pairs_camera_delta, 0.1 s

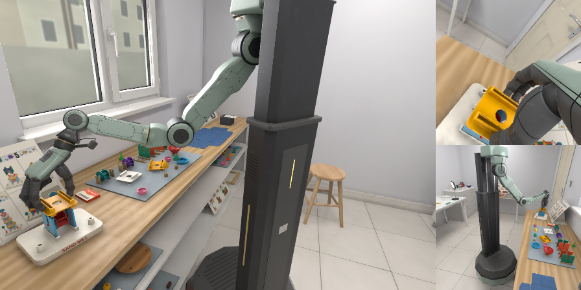R -528 174 756, -4 94 35, -55 27 -79, 69, tips 20 8 149, 31 95 150, 8 98 150, -13 51 68. Base. Camera 595, 4 -94 -35

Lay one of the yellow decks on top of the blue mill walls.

position x=-1 y=+0 z=+0 grip=-15 thumb thumb_x=+2 thumb_y=+13 thumb_z=+0 index index_x=+0 index_y=-7 index_z=-1 middle middle_x=+0 middle_y=-6 middle_z=-1 ring ring_x=+0 ring_y=+0 ring_z=+0 | base forward=+0 left=+0 turn_left=+0.0
